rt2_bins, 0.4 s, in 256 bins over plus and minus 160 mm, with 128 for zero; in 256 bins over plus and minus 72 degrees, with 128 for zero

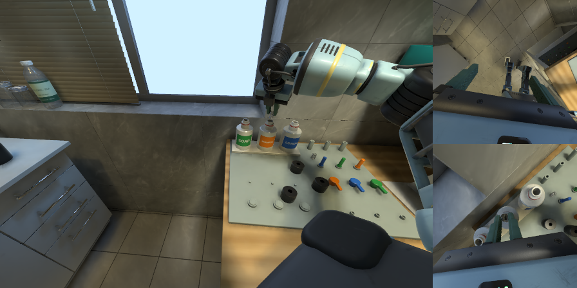R 559 -535 203, 17 -44 -88, -93 -38 0, 16. L 362 236 351, 0 0 -100, 0 -100 0, 110. Base. Head -33 36. Camera 209 -47 455, 68 -44 -59, -54 -84 0

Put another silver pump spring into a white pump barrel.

0 128 128 112 128 128 128 225 128 128 128 128 128 128 0 128 128 128 128 128
